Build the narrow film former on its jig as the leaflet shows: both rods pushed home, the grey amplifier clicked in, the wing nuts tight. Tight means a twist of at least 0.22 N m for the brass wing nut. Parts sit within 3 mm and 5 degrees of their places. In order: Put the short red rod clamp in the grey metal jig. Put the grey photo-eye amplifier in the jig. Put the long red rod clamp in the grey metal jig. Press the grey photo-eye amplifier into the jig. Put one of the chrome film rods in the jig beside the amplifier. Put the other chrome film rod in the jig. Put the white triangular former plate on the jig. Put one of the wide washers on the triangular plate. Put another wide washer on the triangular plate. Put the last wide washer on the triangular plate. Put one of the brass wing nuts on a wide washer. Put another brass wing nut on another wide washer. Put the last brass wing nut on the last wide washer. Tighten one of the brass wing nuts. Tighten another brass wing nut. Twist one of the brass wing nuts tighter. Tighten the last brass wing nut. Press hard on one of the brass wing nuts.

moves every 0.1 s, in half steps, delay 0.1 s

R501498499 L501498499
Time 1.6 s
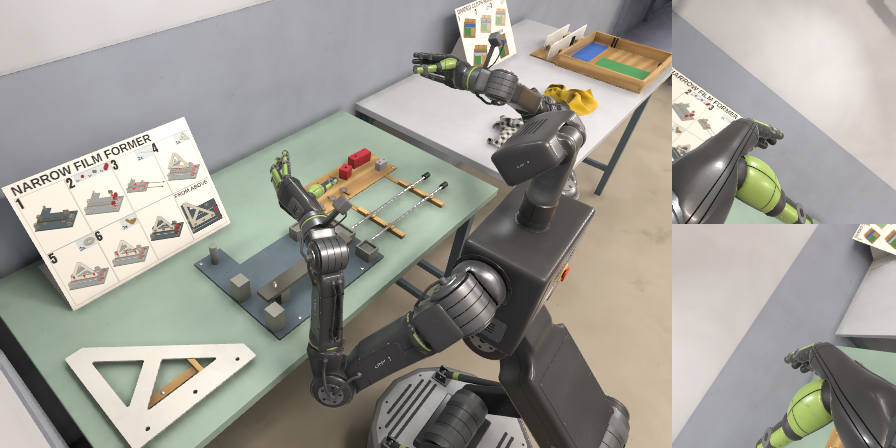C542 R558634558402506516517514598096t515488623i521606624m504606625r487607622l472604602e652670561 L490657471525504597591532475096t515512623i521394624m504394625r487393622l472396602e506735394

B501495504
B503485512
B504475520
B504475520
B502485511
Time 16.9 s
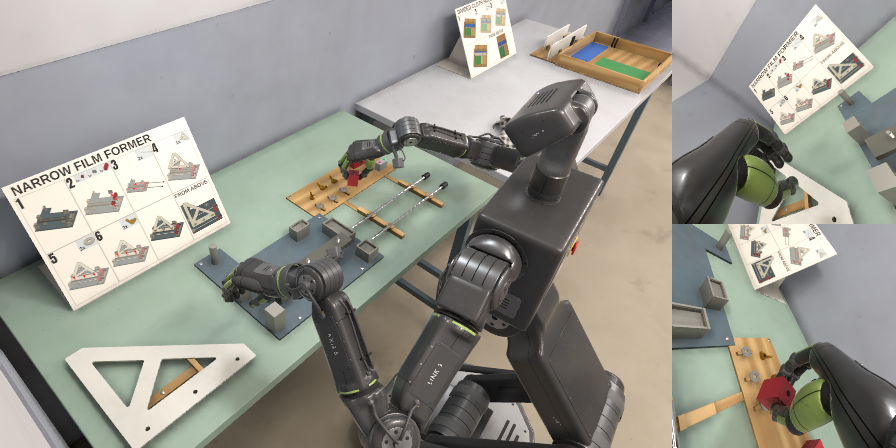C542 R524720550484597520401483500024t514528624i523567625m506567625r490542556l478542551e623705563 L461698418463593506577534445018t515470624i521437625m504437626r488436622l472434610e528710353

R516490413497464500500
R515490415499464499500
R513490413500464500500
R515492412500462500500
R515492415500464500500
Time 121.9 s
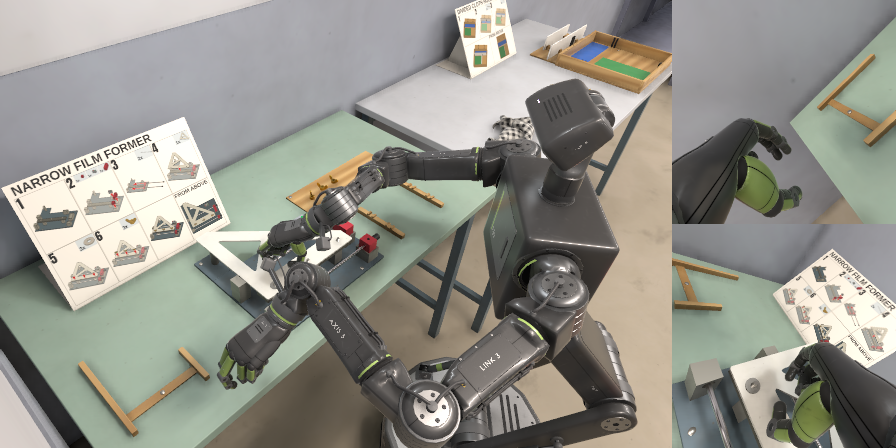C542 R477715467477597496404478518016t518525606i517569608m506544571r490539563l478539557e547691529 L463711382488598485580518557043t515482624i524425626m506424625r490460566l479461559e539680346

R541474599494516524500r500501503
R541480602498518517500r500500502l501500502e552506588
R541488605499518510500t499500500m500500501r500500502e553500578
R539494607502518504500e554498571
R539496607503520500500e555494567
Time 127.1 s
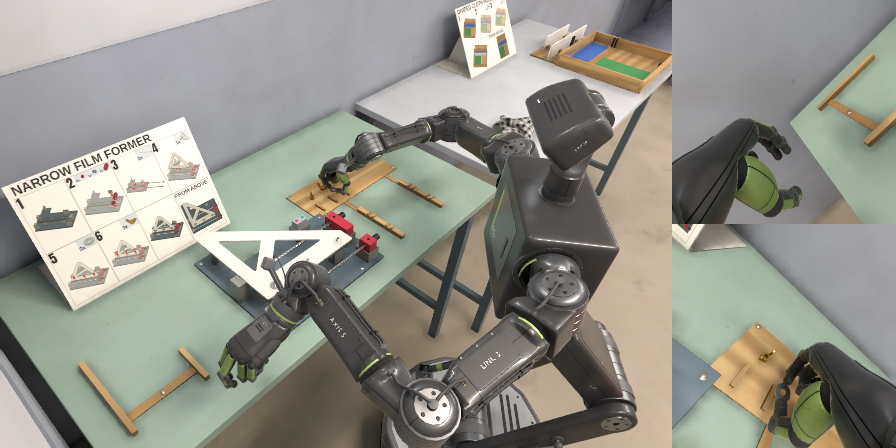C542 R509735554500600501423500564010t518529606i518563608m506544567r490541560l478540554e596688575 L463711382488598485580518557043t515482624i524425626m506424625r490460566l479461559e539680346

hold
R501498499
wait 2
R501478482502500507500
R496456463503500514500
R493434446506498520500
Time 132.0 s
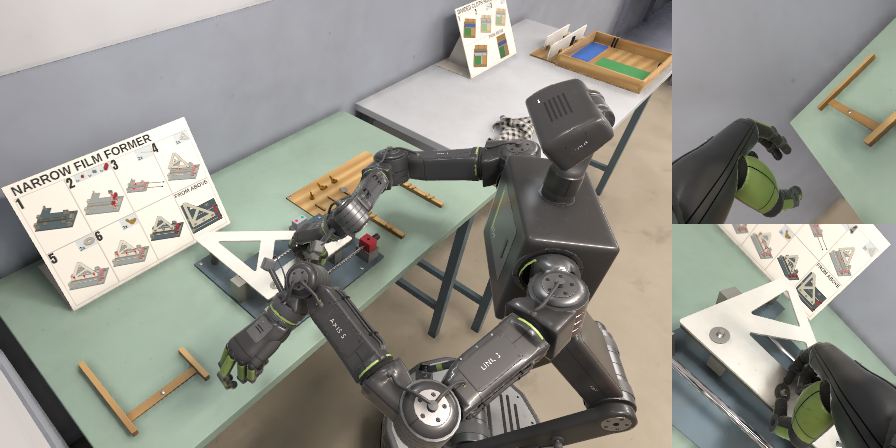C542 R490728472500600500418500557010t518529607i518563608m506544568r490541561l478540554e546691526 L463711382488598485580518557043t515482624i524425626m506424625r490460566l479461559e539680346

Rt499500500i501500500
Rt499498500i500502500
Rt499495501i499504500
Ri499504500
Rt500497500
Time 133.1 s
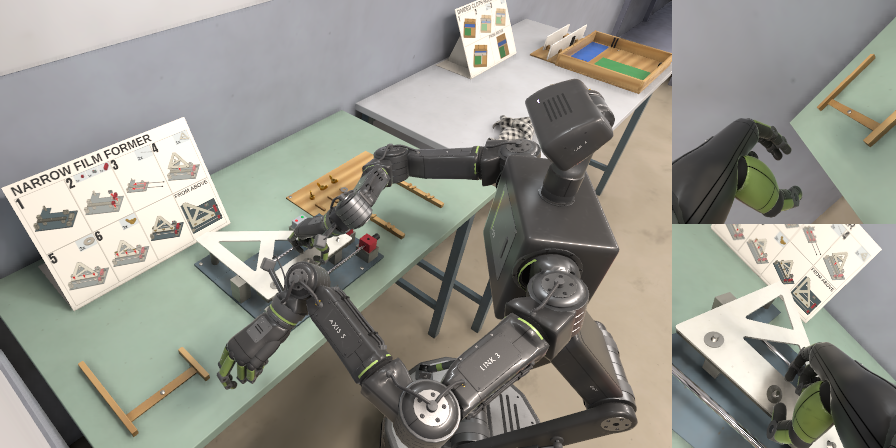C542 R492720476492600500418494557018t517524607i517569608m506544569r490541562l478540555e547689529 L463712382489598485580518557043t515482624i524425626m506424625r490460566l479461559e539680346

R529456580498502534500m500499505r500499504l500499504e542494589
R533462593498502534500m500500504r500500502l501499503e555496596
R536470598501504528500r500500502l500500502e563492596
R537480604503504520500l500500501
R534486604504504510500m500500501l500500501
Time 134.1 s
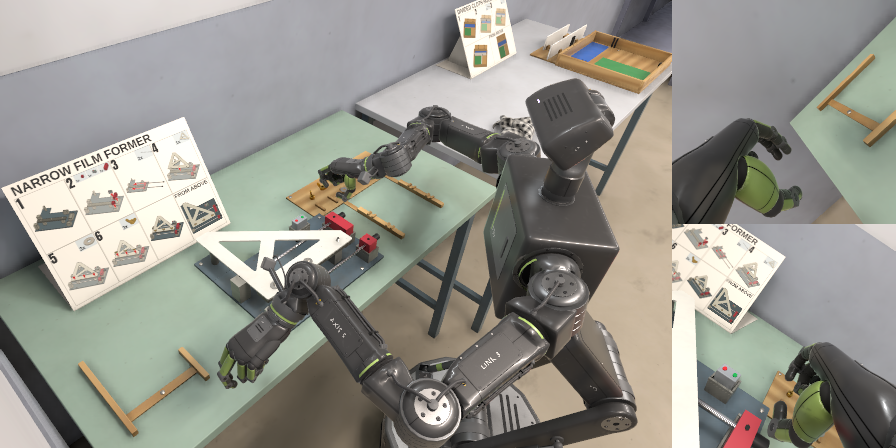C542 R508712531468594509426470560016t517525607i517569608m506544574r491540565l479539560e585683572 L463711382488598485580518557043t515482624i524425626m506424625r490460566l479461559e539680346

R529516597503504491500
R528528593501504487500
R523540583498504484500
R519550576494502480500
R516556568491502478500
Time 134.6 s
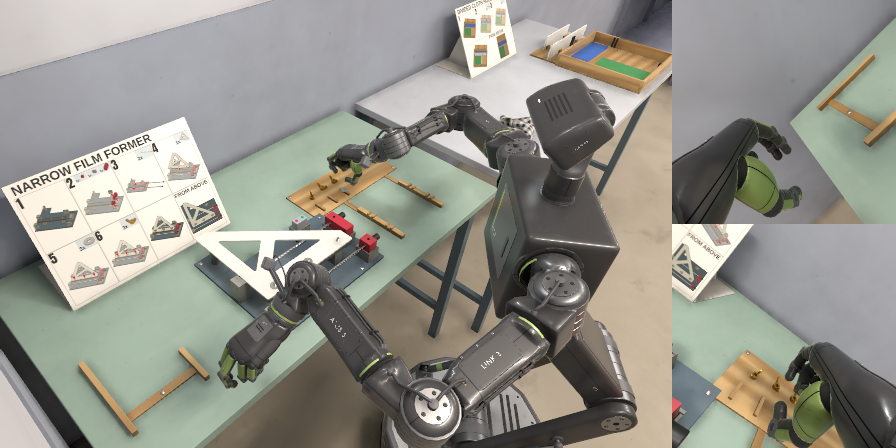C542 R514722554483598507424482562016t517525607i517569608m506544574r491540565l479539560e604679579 L463711382488598485580518557043t515482624i524425626m506424625r490460566l479461559e539680346

R514560563491502475500
R514556555491502478500
R512548542492502482500
R509530528495500487500
R505512513
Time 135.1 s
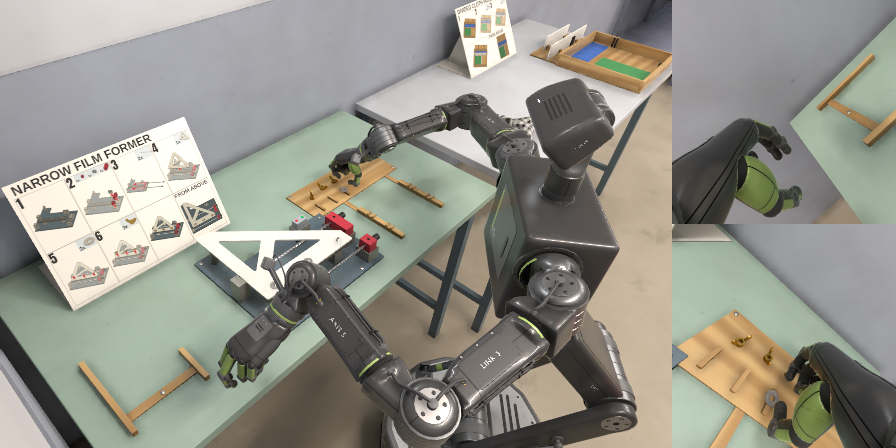C542 R518735565499600500423499564016t517525607i517569608m506544574r491540566l479539560e608679579 L463711383488598485580518557043t515482624i524425626m506424625r490460566l479461559e539680346

hold
hold
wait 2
R500496497
R500496494
hold
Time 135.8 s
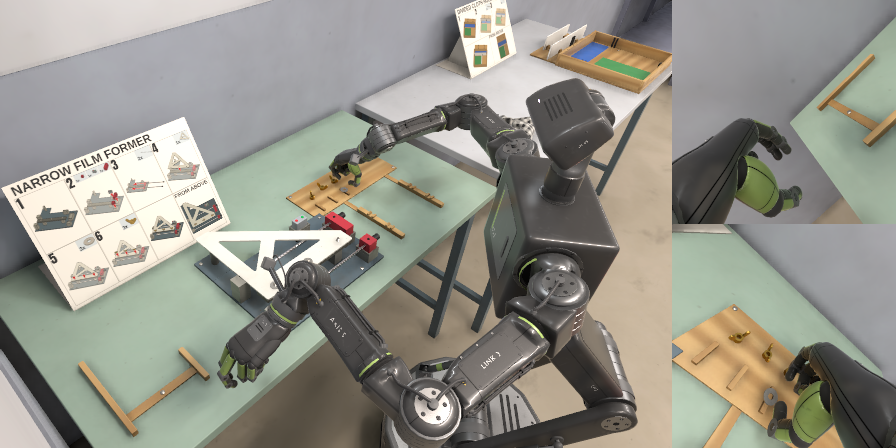C542 R518735565500600500423500563016t517525607i517569608m506544574r491540566l479539560e608679579 L463711382488598485580518557043t515482624i524425626m506424625r490460566l479461559e539680346

hold
hold
R503514500
R503528500
R501530499
R501524499
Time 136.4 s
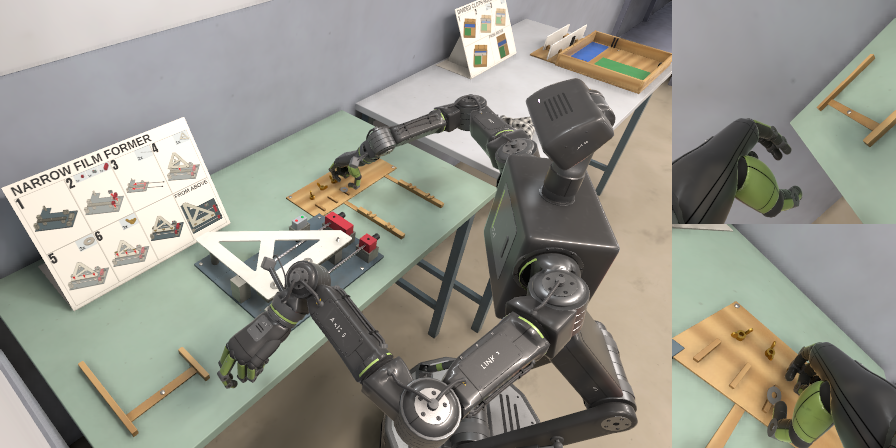C542 R518740565500600500423500563016t517525607i517569608m506544574r491540566l479539560e607680579 L463711382488598485580518557043t515482624i524425626m506424625r490460566l479461559e539680346

R503520497
R503514497
R501506499
hold
hold
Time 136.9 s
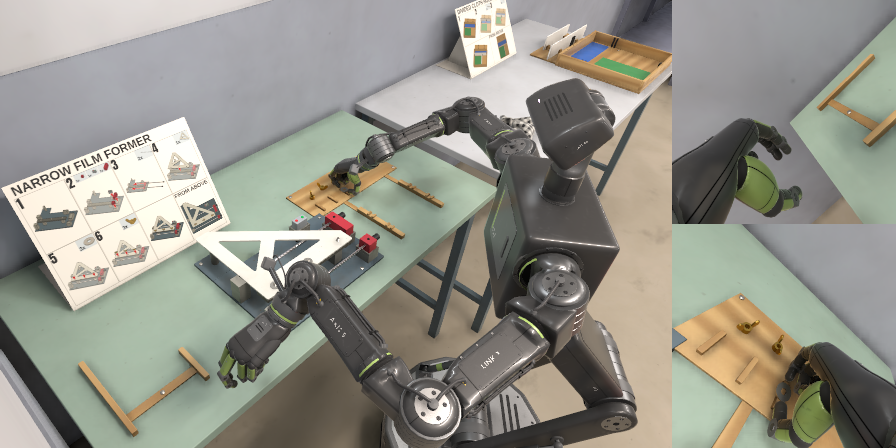C542 R518743565500600500423499563016t517525607i517569608m506544574r491540566l479539560e607681579 L463711382488598485580518557043t515482624i524425626m506424625r490460566l479461559e539680346

Rt501505500i500495500
hold
Ri499500500
Ri500501500
R504500498
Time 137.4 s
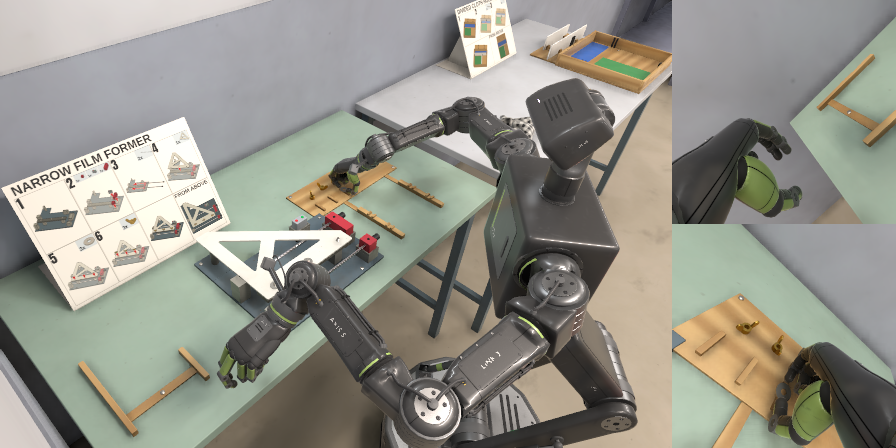C542 R518743565500600500423499563011t517530606i517568608m506544574r491540566l479539560e607681579 L463711382488598485580518557043t515482624i524425626m506424625r490460566l479461559e539680346

Rt500501500
Rt500502500
hold
hold
Rt500502501
hold
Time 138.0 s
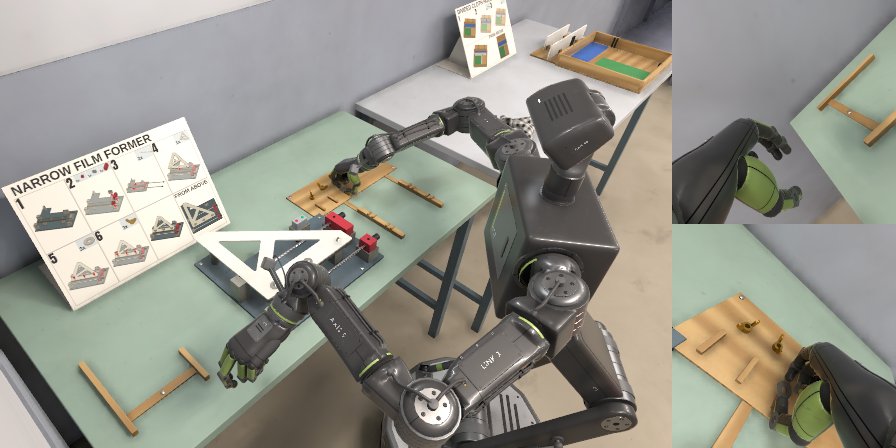C542 R518743565500600500423500563009t518532606i517568608m506544574r491540566l479539560e607681579 L463711382488598485580518557043t515482624i524425626m506424625r490460566l479461559e539680346

Rt500500501
Rt500498500i500497499m500500499l500500499
Rt500500499i501495498m500500497r500500497l501500497
hold
R501494499t500502499m500500497r500500497l501500497
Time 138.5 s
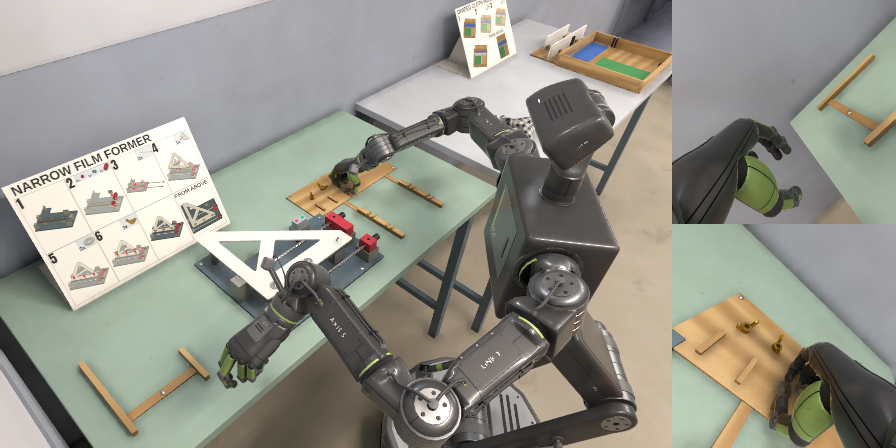C542 R518743565500600500423500563008t518532606i517567608m506544572r491540563l479539557e607681579 L463711382488598485580518557043t515482624i524425626m506424625r490460566l479461559e539680346

R503484497m500500497r500500497l500500498
R503472497m500500497l500500498
R501466499t500501500i500498500m500500497r499500497l500500498e499486501
R501466499t500501500i500498500m500500497r499501498l500501498
R501470499t500501501i500497501m500500506r500500506l500500505
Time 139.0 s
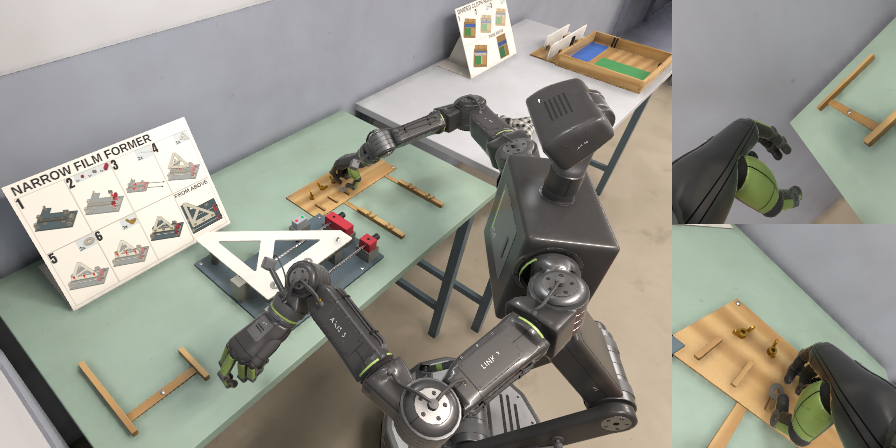C542 R518737565500600501423499563004t518534605i518563606m506544567r490540559l479540554e608679579 L463711382488598485580518557043t515482624i524425626m506424625r490460566l479461559e539680346

R501480499t500502501i500497501r500500507
Ri500496501
Rt500502501i501496501
Rt500502500i501495500
Rt500498500i501495500
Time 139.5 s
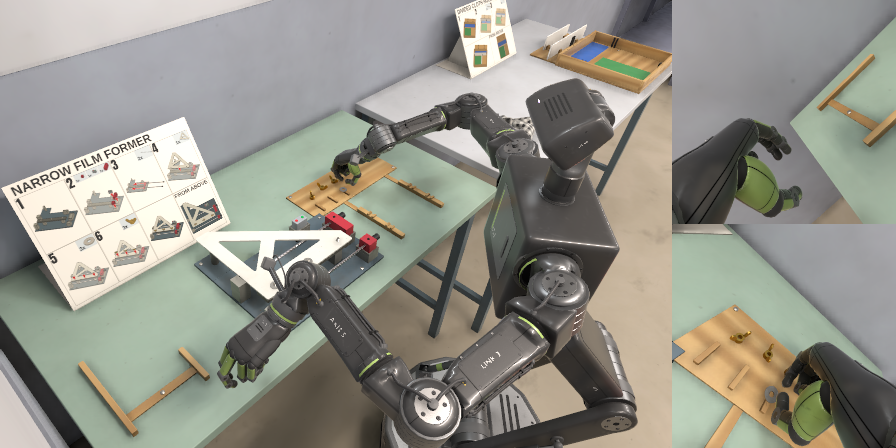C542 R518735565500600500423500563000t518537607i519557608m506544574r490540566l479539560e608678579 L463711382488598485580518557043t515482624i524425626m506424625r490460566l479461559e539680346

Rt499497500i500495500
Rt500498500i500497500
R501498499500498500500t500501499i500500499
R501498499500492500500t500499500i499505500
R501498499500486500500t500493502i499511500
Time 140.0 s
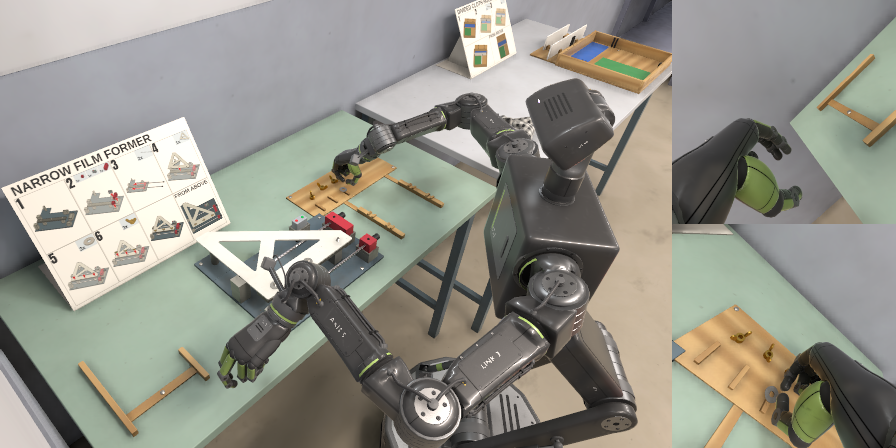C542 R518735565500600500421500561000t518535606i519554608m506544574r490540566l479539560e608678580 L463711382488598485580518557043t515482624i524425626m506424625r490460566l479461559e539680346

R501498499500482500500t499491500i498514500
R501498499500482500500t500492500
R500498500500480500500t500496499
R500496500500480500500
R501496499499480501500
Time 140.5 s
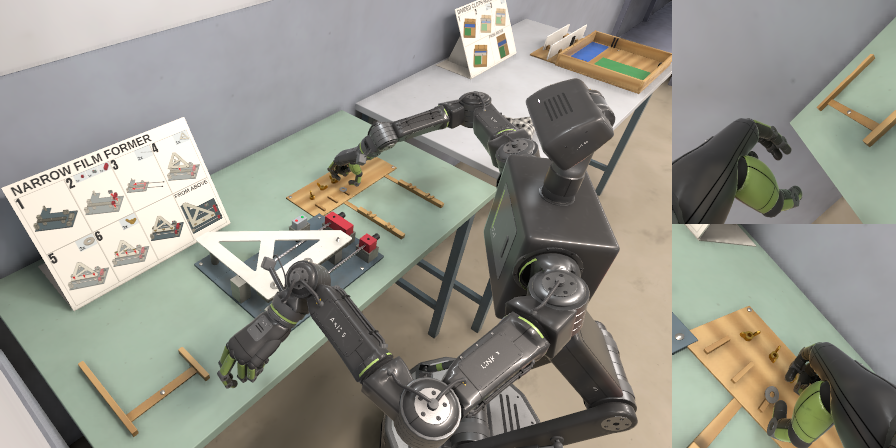C542 R518735565500600500412500547016t517525606i517568608m506544574r490540566l479539560e611677580 L463711382488598485580518557043t515482624i524425626m506424625r490460566l479461559e539680346

R500498497500480503500
R501498499501482501500
R501498499500482500500
R500498500500480500500
R500498500500480500500
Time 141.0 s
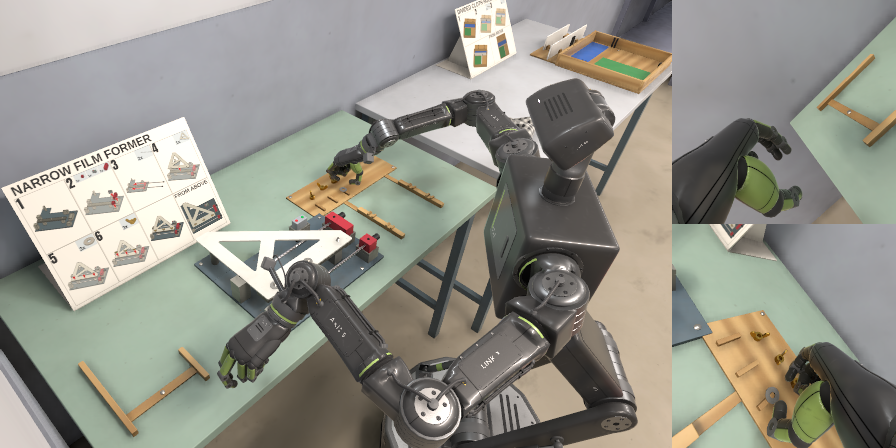C542 R517735565500600501404500528016t517525606i517568608m506544574r490540566l479539560e614676580 L463711382488598485580518557043t515482624i524425626m506424625r490460566l479461559e539680346

R501498499500482500500
R501498499500482500500
R500498497500480500500
R500498497500480500500
R500498500500480500500
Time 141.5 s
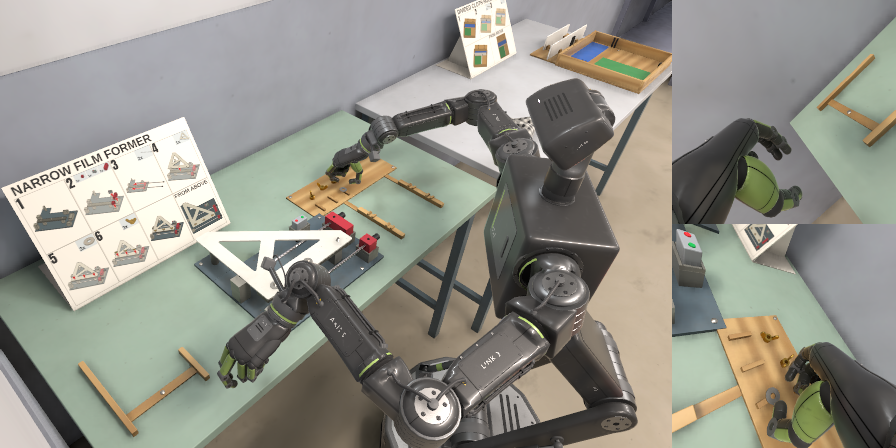C542 R517736565500600501401500511016t517525606i517568608m506544574r490540566l479539560e614676580 L463711382488598485580518557043t515482624i524425626m506424625r490460566l479461559e539680346

R500498500499480501500
R501498499499482501500
R501498499500482500500
R501498499500480500500
R500498500500480500500
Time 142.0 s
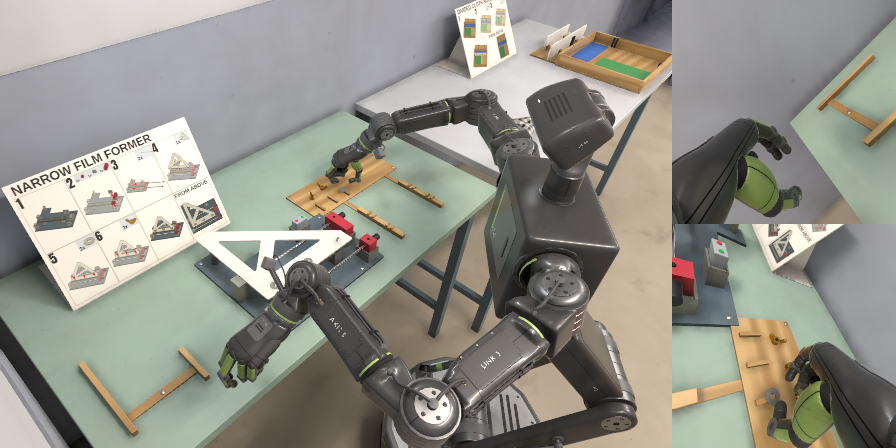C542 R517736565500600500400500494016t517525606i517568608m506544574r490540566l479539560e615676580 L463711382488598485580518557043t515482624i524425626m506424625r490460566l479461559e539680346

R501498499500480500500
R501498499500480500500
R500498497500482500500
R501498499500482500500
R501498499500482500500
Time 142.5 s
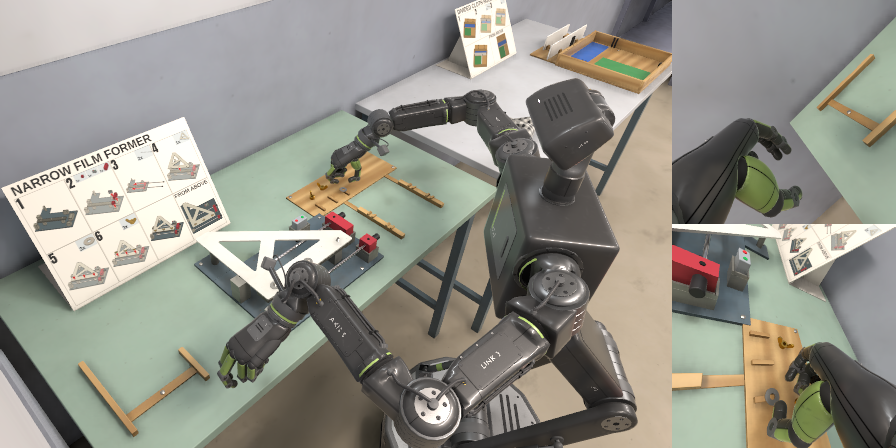C542 R517736565500600500403500475016t517525606i517568608m506544574r490540566l479539560e614676580 L463711382488598485580518557043t515482624i524425626m506424625r490460566l479461559e539680346

R501498499500486500500
R500498497
R501498499500498500500
hold
hold
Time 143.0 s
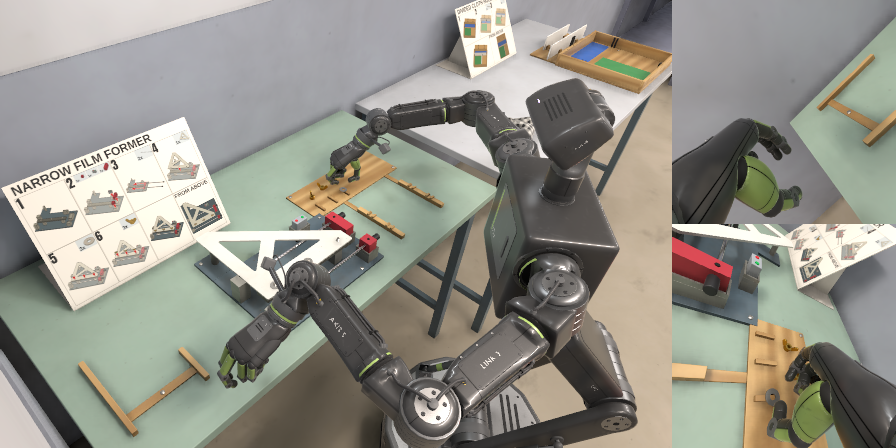C542 R517736565500600500405500470016t517525606i517568608m506544574r490540566l479539560e613677580 L463711382488598485580518557043t515482624i524425626m506424625r490460566l479461559e539680346

R501496499
hold
R501506499
R503520500
R503526500
R503522500
R503518500
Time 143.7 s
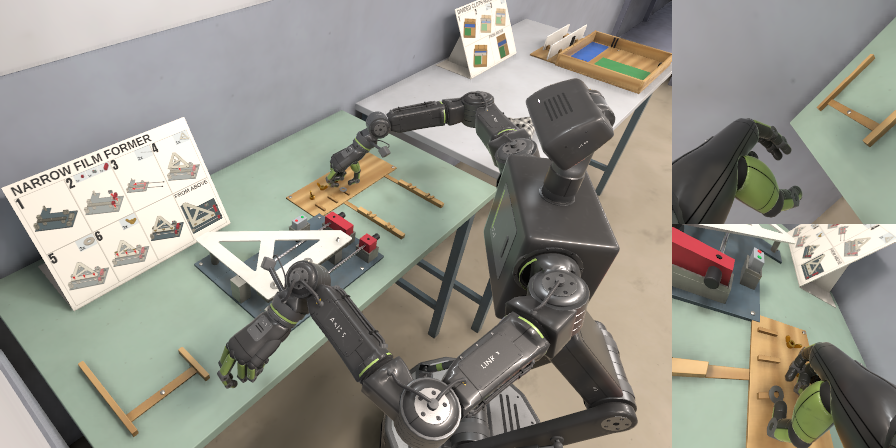C542 R517740565500600500405500470016t517525606i517568608m506544574r490540566l479539560e613678580 L463711382488598485580518557043t515482624i524425626m506424625r490460566l479461559e539680346

R501514499501500501500
R501508499
R501502499
hold
Rt500505500i501495500
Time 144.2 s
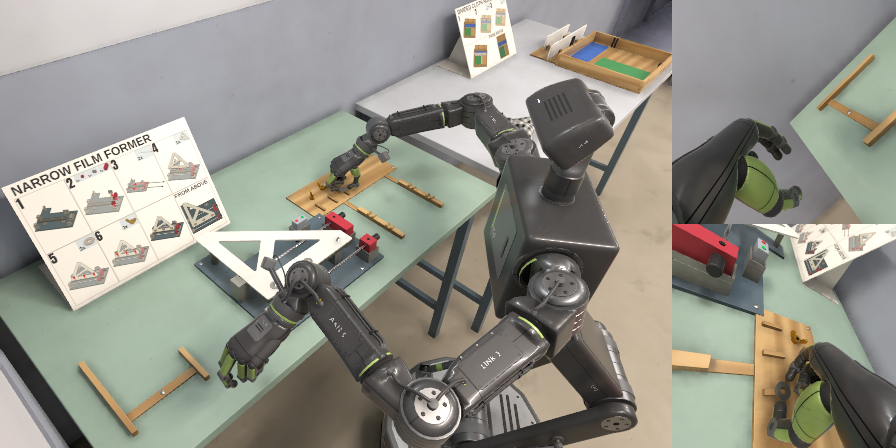C542 R517743566500600501405500470016t517525606i517568608m506544574r490540566l479539560e612678580 L463711382488598485580518557043t515482624i524425626m506424625r490460566l479461559e539680346

hold
Ri500495500
Rt500502500i500495500
Rt500497500i500498500
Rt500499499i500498499r500500499l500500499
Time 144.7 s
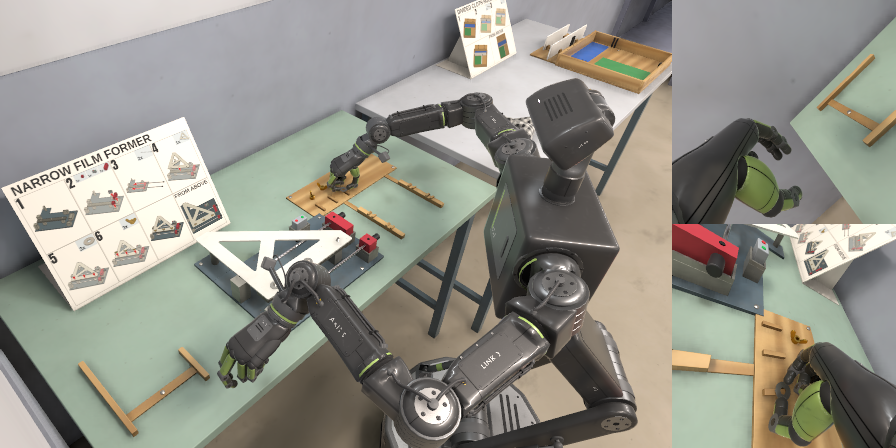C542 R517743565500600501405500470009t517529607i518562608m506544574r490540566l479539560e612678580 L463711382488598485580518557043t515482624i524425626m506424625r490460566l479461559e539680346

Rt500502498i500498498m500500497r500500497l500500497
Rt500504499i501496498l501500497
Rm500500497r500500497
R501492499m500500497r500500497l501501498
R501484499m500500497l500500498
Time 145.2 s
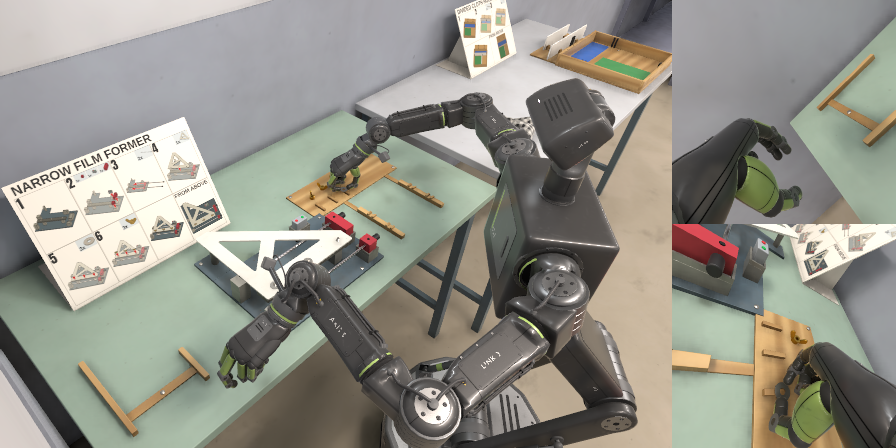C542 R517743565500600501405500470008t518530606i518562607m506544569r490540562l479540556e612678580 L463711382488598485580518557043t515482624i524425626m506424625r490460566l479461559e539680346

R501472499m500500497r500500497l500500498
R503466497m500500497l500500498
R503466497
R501470499m500500497r500501498l500501498
R501482499
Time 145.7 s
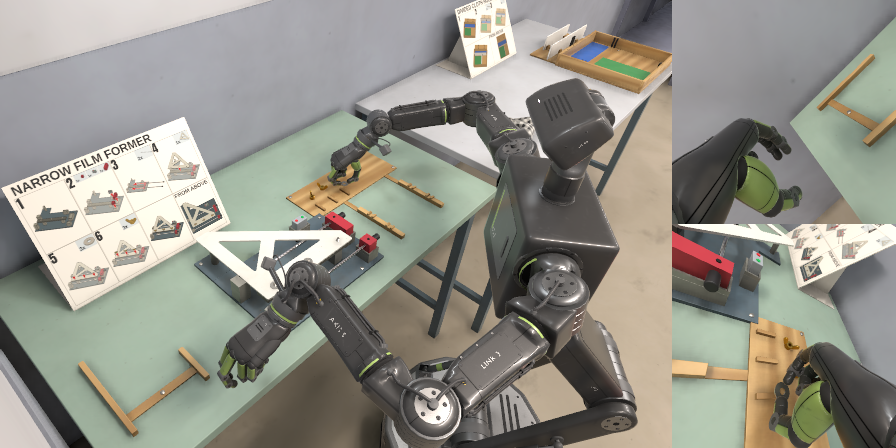C542 R517736565500600501405500470008t518530607i518562608m506544566r490540559l479540553e614676580 L463711382488598485580518557043t515482624i524425626m506424625r490460566l479461559e539680346

hold
Rm500501500r500502499
hold
R501492496
R501472482503498506500
R499450463506498514500
R500430445509498520500
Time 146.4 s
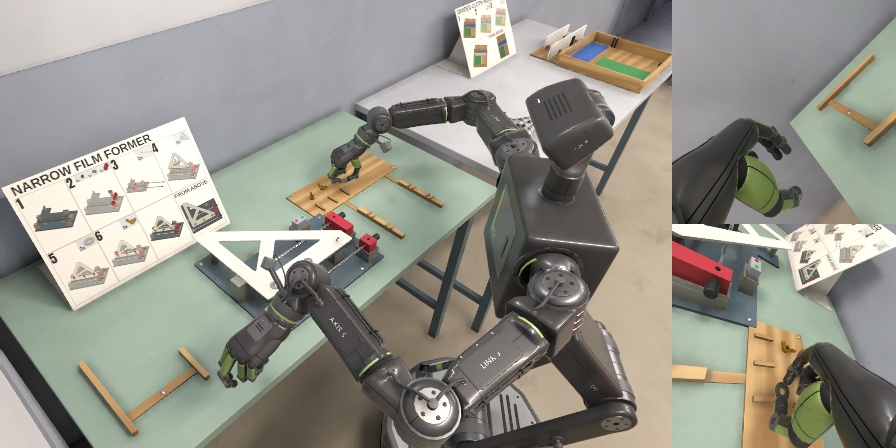C542 R516730562495600503405496469008t518530607i518562608m506545565r490542557l478541552e615675580 L463711383488598485580518557043t515482624i524425626m506424625r490460566l479461559e539680346

R500422431509496522500
R498428418508496521500
R495440410506496517500
R493460400502494513500e463502498
R492474396497492509500
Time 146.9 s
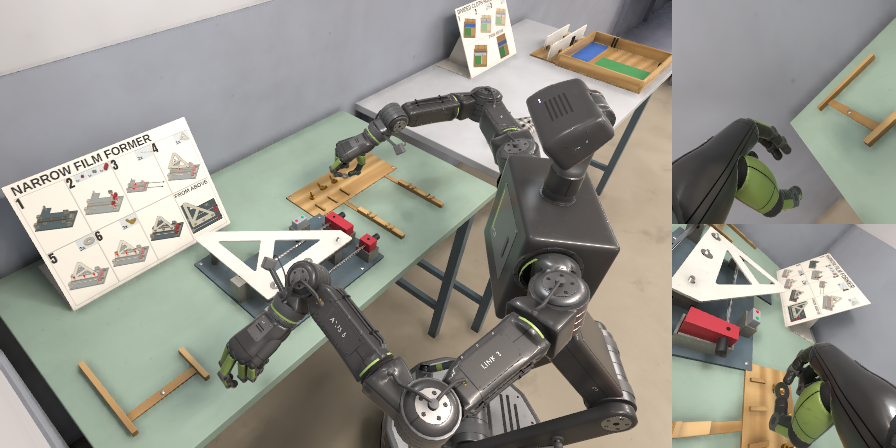C542 R514714540478597508408482465008t518530607i518562608m506545565r490542557l478541552e614674580 L463711382488598485580518557043t515482624i524425626m506424625r490460566l479461559e539680346

R493486391496492504500
R493496391496494502500
R492502393494494497500
R490504397494494494500
R492510404495494487500
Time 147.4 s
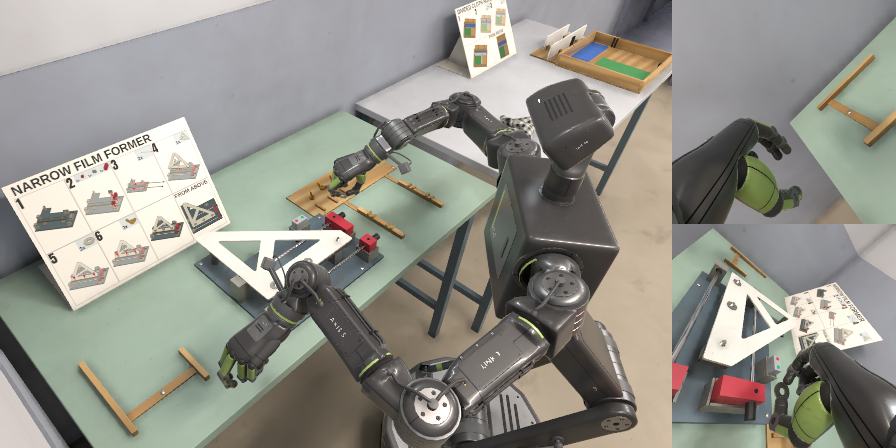C542 R512713514477597503410480461008t518530607i518562608m506545565r490542557l478541552e594679576 L463711382488598485580518557043t515482624i524425626m506424625r490460566l479461559e539680346

R491518411498494479500e406512460
R490524421498496473500
R491526434498496473500
R496532458498498482500
R499534477500498492500
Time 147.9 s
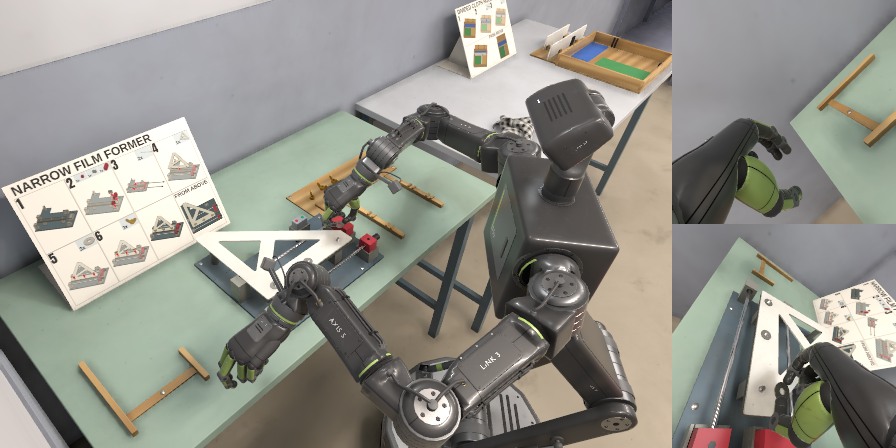C542 R509719493497600500410498457008t518530607i518562608m506545565r490542557l478541552e574683566 L463712382489598485580518557043t515482624i524425626m506424625r490460566l479461559e539680346

R501522493500500497500
R503506500
R503498500500500500500
R503498500
R501500501
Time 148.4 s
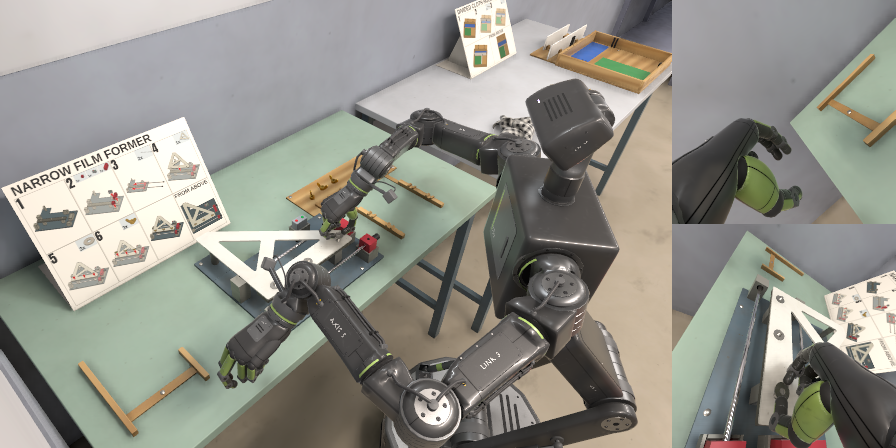C542 R509723491500600500410500457008t518530607i518562608m506545565r490542557l478541552e573684565 L463711382488598485580518557043t515482624i524425626m506424625r490460566l479461559e539680346

R502504504
R502508504
hold
hold
hold
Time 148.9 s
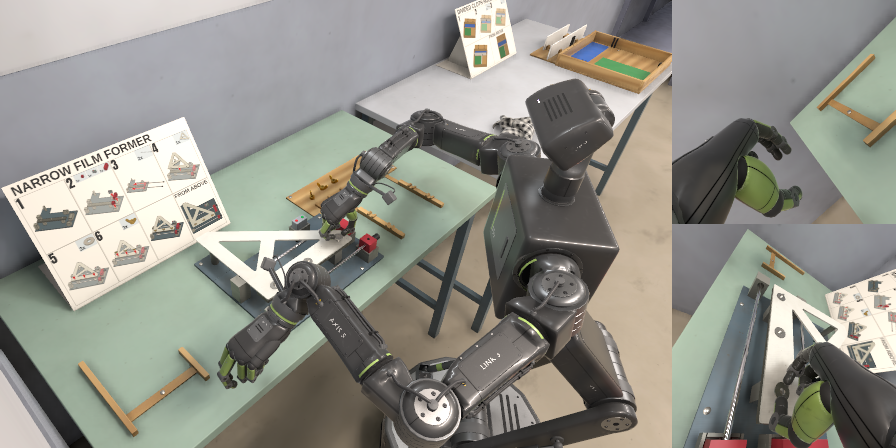C542 R509725492500600500410500457008t518530607i518562608m506545565r490542557l478541552e574685565 L463711382488598485580518557043t515482624i524425626m506424625r490460566l479461559e539680346

hold
hold
R503500503
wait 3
R501504499
R503510497
R503514497
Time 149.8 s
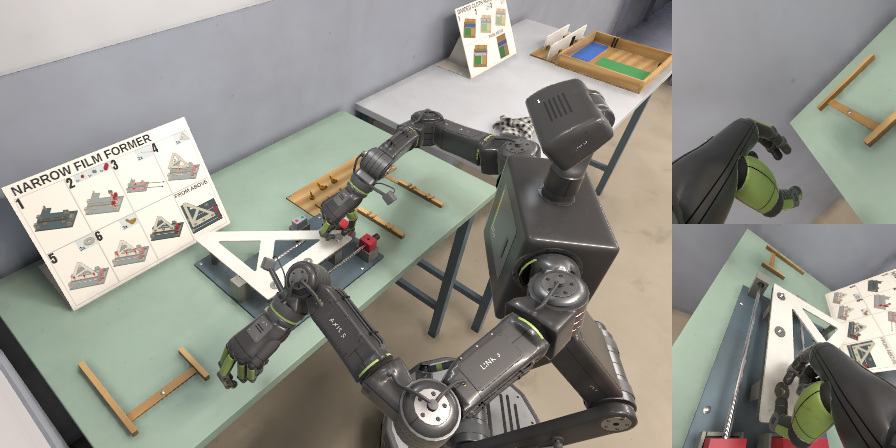C542 R509726492500600500410500457008t518530607i518562608m506545565r490542557l478541552e574686565 L463711382488598485580518557043t515482624i524425626m506424625r490460566l479461559e539680346

R503512500
R503508500
hold
hold
Ri500497500
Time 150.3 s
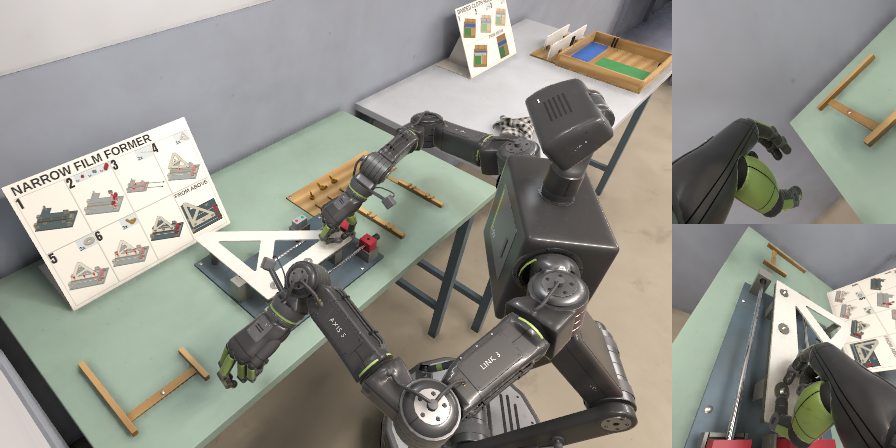C542 R509728492500600500410500457008t518530606i518562608m506545565r490542557l478541552e574686565 L463711382488598485580518557043t515482624i524425626m506424625r490460566l479461559e539680346

Rt500501500i500499500
Rt500499500i500501500
Rt500496500i500503500
Rt500495501i500504500
hold
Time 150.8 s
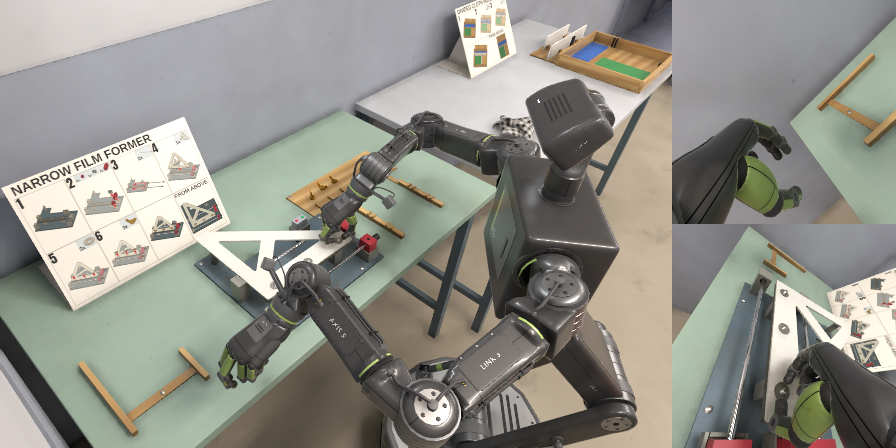C542 R509728491500600500410500457013t518527607i518565607m506545565r490542557l478541552e574687565 L463711382488598485580518557043t515482624i524425626m506424625r490460566l479461559e539680346

Rt500498500i500503500
hold
R501496501
R501478501i499501501
R501460501m500500501r500500501l500500501
R501456499t500501500m500499505r500499504l500499504
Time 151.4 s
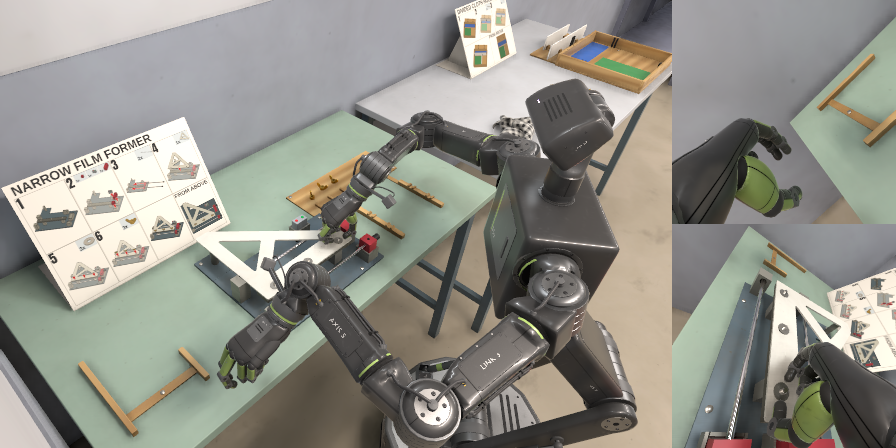C542 R509724492500600500410500457016t518525607i517568608m506545565r490542557l478541552e574685565 L463711382488598485580518557043t515482624i524425626m506424625r490460566l479461559e539680346

R501462499m500500506l500499503
R503476500m500500506r499500504
R503490500m500499505r499500503l500500502
hold
Rr500500502
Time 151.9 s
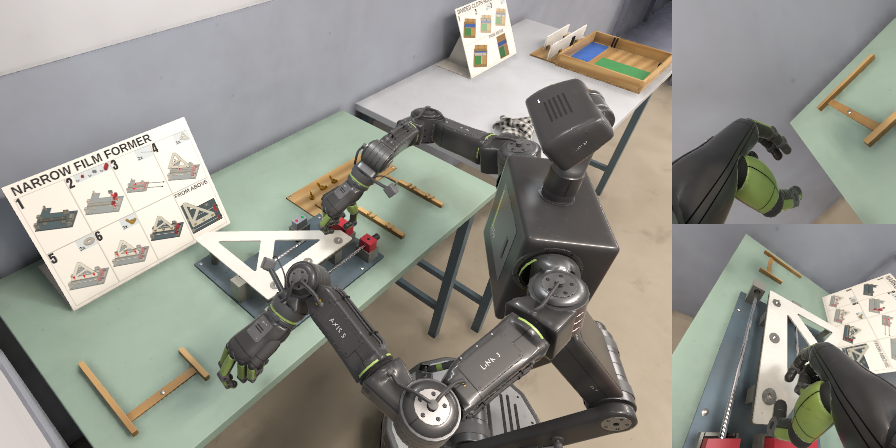C542 R509719491500600500410500457014t518526607i517568608m506543574r490542564l478540557e573683565 L463711382488598485580518557043t515482624i524425626m506424625r490460566l479461559e539680346

Rm500500501l501500501
Rt500497504i499504505l501500501
Rt500488513i498515514r500499501
Rt500475517i498529516l500499501
Rt499469512i499531508r500499501
Rt500475504i501520501r500499501l500500501
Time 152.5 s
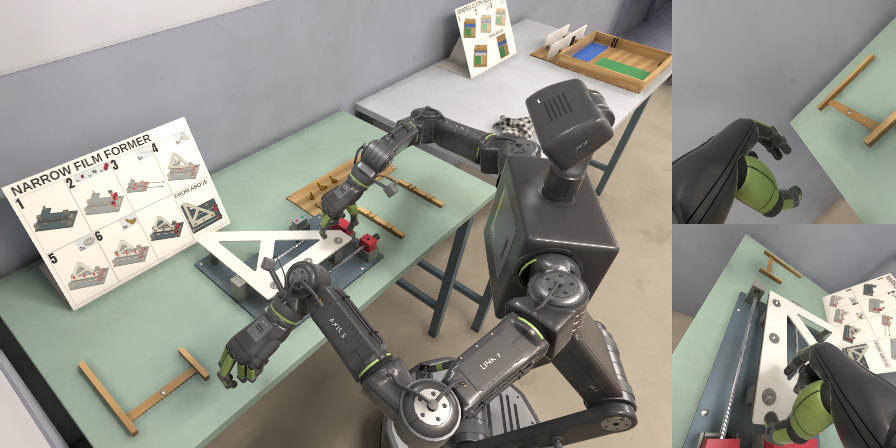C542 R509719491500600500410500457060t517497625i515601625m506543574r490541565l478539559e573683565 L463711382488598485580518557043t515482624i524425626m506424625r490460566l479461559e539680346

Rt498487499
Rt498494499i500502500
hold
R503496503t499509501i500495502
R500488514500500508500t499516501i500488501
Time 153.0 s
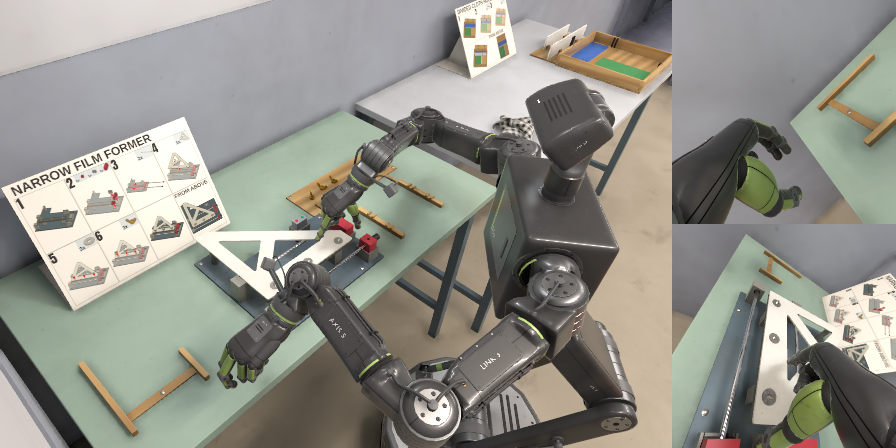C542 R509719492499600500410500457064t515494624i515602625m506543574r490540566l478539559e573683565 L463711382488598485580518557043t515482624i524425626m506424625r490460566l479461559e539680346

R496478530500502520500t500515501i500488501
R494470547501502528500t500512500i500489500
R493466560502502532500t500513500i500489500
R486466578504504531500t500514500i500488500
R480470591504504528500t500512500i500489500e573482534
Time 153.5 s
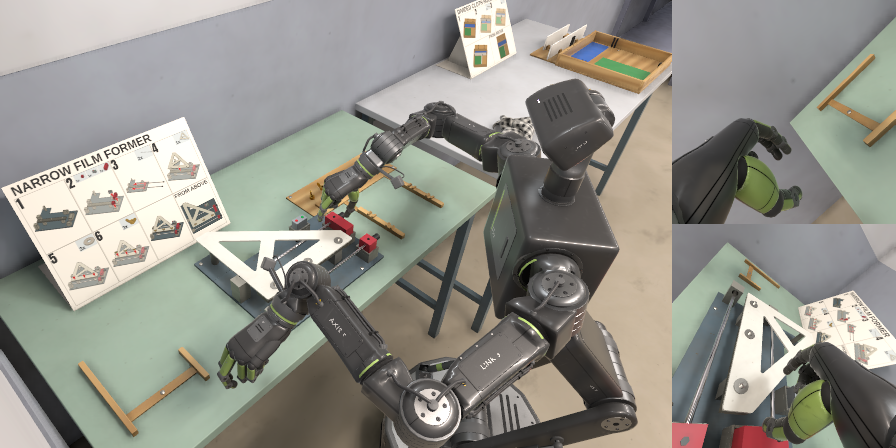C542 R505711508474596503412477459031t515516625i515581626m506543574r490540566l478539559e587681573 L463711382488598485580518557043t515482624i524425626m506424625r490460566l479461559e539680346

R476480598505504518500t500510500i500488500e563480527
R474488602506506511500t500508500i500488500e551484519
R473496601506506503500t500508500i500487500
R473504598504506498500t500507500
R474516594503506491500t501509497i501489497m500500499r500500499
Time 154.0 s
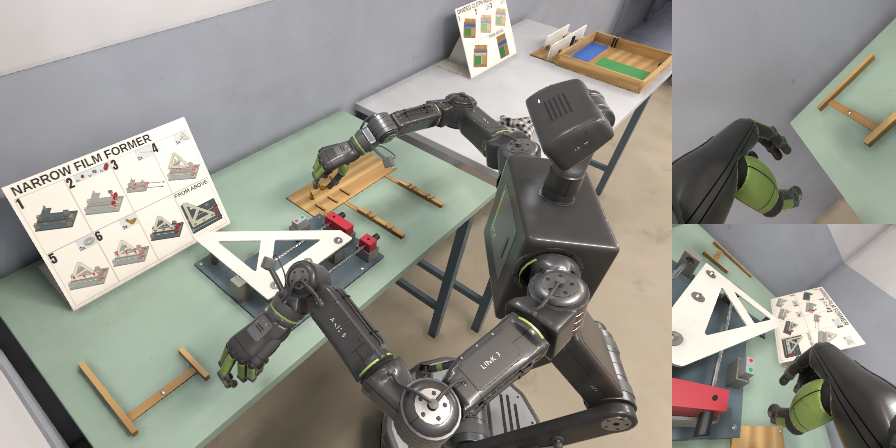C542 R498710535469595508411474462010t515529625i515564626m506543574r490540566l478539559e599677578 L463711382488598485580518557043t515482624i524425626m506424625r490460566l479461559e539680346

R477528588500504486500t500503500i500496500m499500500r500501500
R478540578497504480500t500509497i501490497m500500499r500500499
R479550568494504478500t502519493i504480492m500500497r500500497l501500498
R480556556494502475500t500501500i500498500m500501500r500500501l501500500
R484558548492502473500t500506498i500495498m500500499r500500499l500500499
